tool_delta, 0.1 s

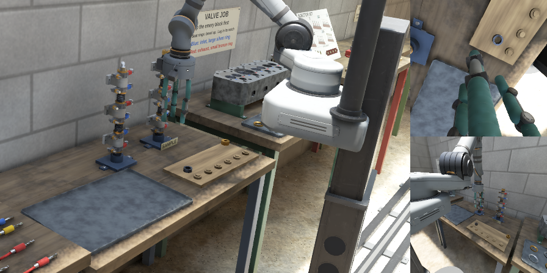R -30 611 1675, -1 100 0, 82 0 57, 52. Base. Camera 812, 4 37 93, 99 -12 0

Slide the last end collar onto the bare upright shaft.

R478524541500500507500
